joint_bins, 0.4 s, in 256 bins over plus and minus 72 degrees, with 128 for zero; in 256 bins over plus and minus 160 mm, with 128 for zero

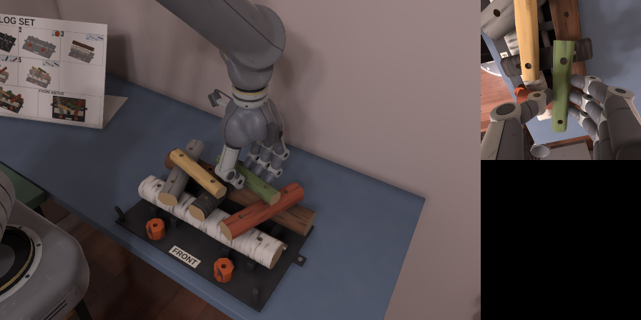R joints 45 11 20 120 -19 54 -19, 460 -197 158, 5 -2 -100, 96 -28 5, 24, tips 0 -24 175, 30 23 178, 0 23 177, -30 24 177. Torso joints 725. Base. Camera -12 -451 640, 67 39 -64, 53 -85 3

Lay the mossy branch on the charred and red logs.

128 130 128 129 128 125 130 15 128 128 128 128 128 128 128 128 128 128 128 128 128 128 128 128
